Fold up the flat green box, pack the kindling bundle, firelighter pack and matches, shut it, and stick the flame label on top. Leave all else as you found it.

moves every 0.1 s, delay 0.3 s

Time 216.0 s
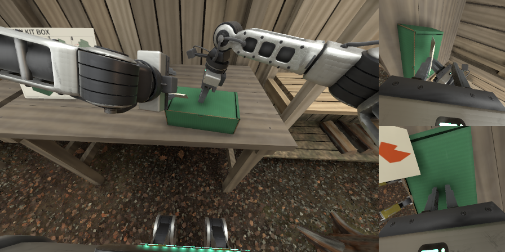C548 R511577352475597507517497599018e580529301 L488550333522551583509414551050e405510294 E503548

R531462492501500504500
R547472489500500505507
R553477488500500506500
R553478487500500507507
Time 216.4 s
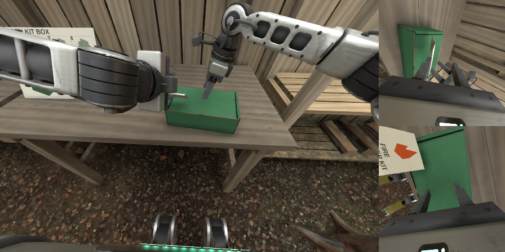C549 R519565350472596507517497599058e587524298 L488550333522551583509414551050e405510294 E503548

R554478486499500507500
R550480487499499506500
R530487492
R509496498
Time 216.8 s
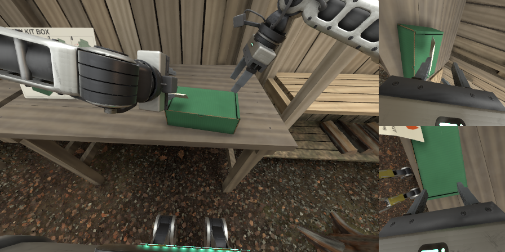C549 R545554344461592507517500598072e606524286 L488550333522551583509414551050e405510294 E503548

hold
hold
hold
hold
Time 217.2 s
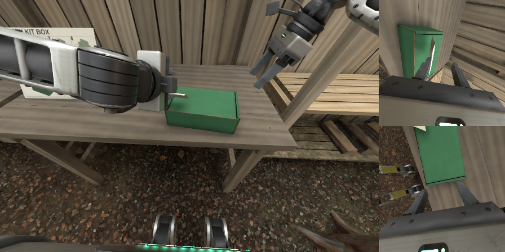C549 R550551343460591507516500599072e610524282 L488550333522551583509414551050e405509294 E503548

L515502510500500500491
R500500500 L531504519500501500482
L537505522
L536504521500501500491
L535504521500502500500e532501512
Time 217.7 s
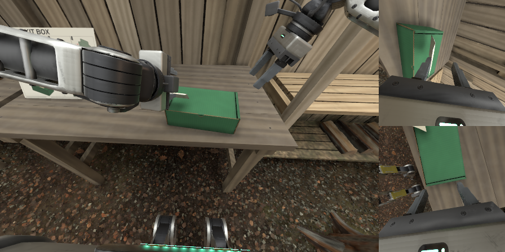C549 R550552343460592507517500599072e610524282 L494551337522552583509414551032e411510298 E503548

Re501497498 L533505520500502500497
L524510515
R497500501500500500487 L514514509
R482507508500500498500 L506515504
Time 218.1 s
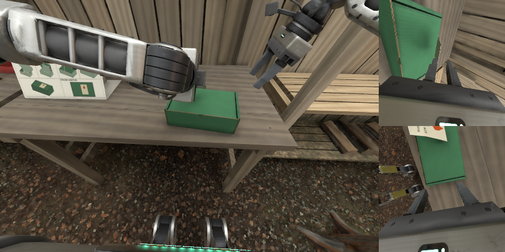C549 R550551343460592506517500599072e610523282 L508552345523552582510414551020e426510304 E503548

R465514516500500496486 L501513500
R457517520500500495500 L498514494
R458517520500501495487 L498517490
R459516520500501495500 L499519489
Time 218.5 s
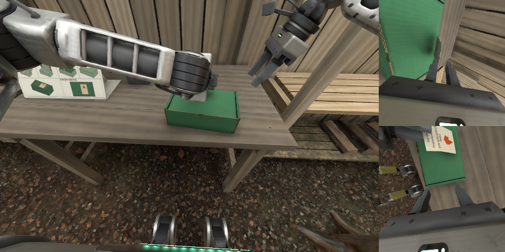C549 R545553345462592507517500599047e604523287 L513558349524552582510415551020e430514306 E503548

R458517520501500495487 L498520490
R458517519501500495500 L498521493
R461517518500500495500 L499519495
R476521511 L499512497
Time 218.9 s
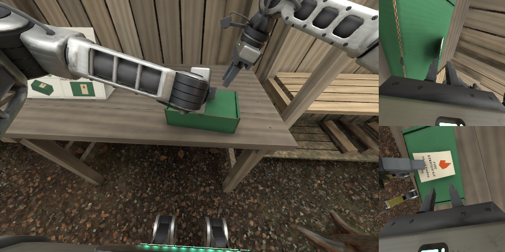C549 R526561354470595506517499599021e586523298 L513565345524552582510414551020e430519307 E503548

R492525503
R501522499
R501517499
R501513499 L500500500
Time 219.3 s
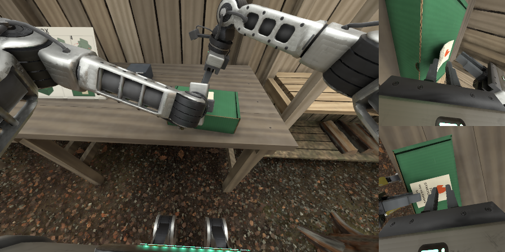C549 R513570360475597506517498599020e574526303 L512572343524552582510414551020e431522307 E503548

R500509499
R500507500
hold
hold
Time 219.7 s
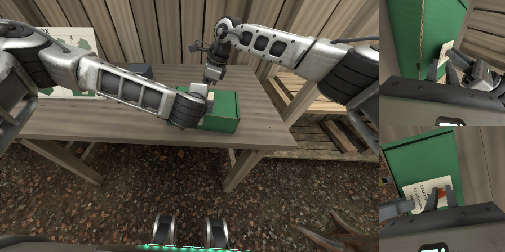C548 R513576360474596507517497599019e575528303 L512572343524552582510414551020e431522308 E503548

R500507500500500499500
hold
hold
hold
hold
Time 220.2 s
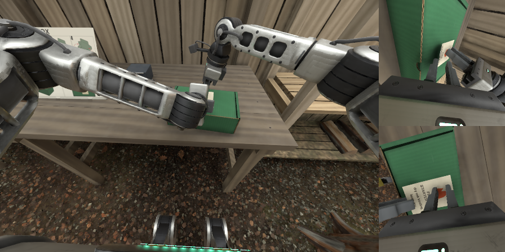C548 R513576360475597507517497599020e575528303 L512572343524552582510414551020e431522308 E503548

L500501502
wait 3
L499500497500500500504
L498499493
L498498489
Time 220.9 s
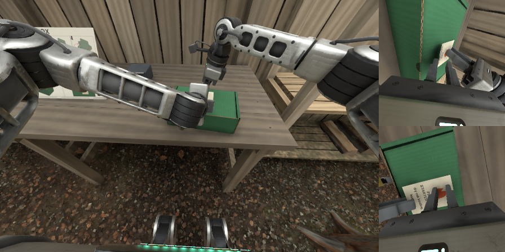C548 R513576360475597507517497599020e575528303 L512572343524552582510414551020e431522308 E503548

L498497486
L497496482e500494500
L493494479500500500512e498492499
L480485485
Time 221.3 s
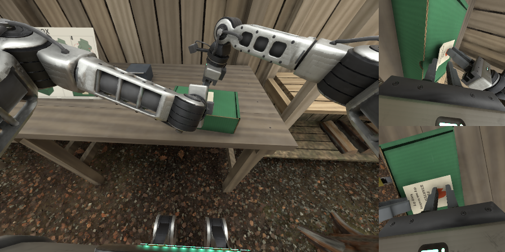C548 R513576360475597507517497599020e575528303 L512571339524551582510414551024e431522308 E503548

L466475494500500500508
L460471500
L459472503500500500506
L458473506
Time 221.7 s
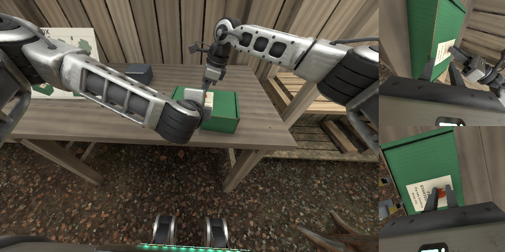C548 R513576360475597507517497599020e575528303 L503564331524551582510414550044e422517305 E503548

L461475507e454489466
L476485505
hold
hold
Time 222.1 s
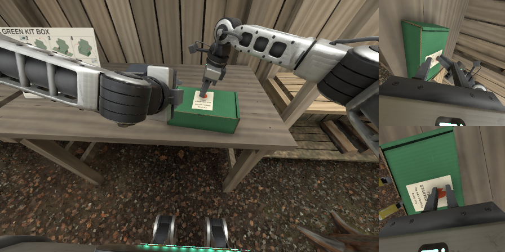C548 R513576360475597507517497599020e575528303 L485552333525551582510414550050e400511291 E503548

hold
hold
R500499499
R500492496
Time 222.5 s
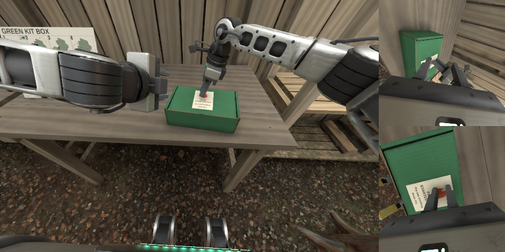C548 R513576360475597507517497599020e575528303 L483550333524551582510414550050e398511289 E503548

R498489485
R495491473
R494498469
R495505471e516498494
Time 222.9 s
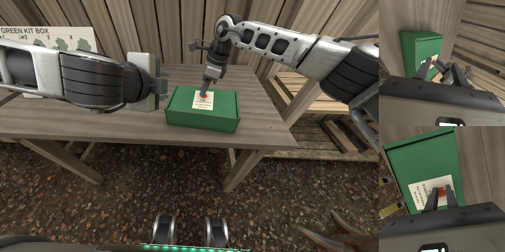C549 R512573357475597507517497599020e577527302 L483551333524551582510414550050e398511289 E503548

R497512482
R499514494
R500510500
hold
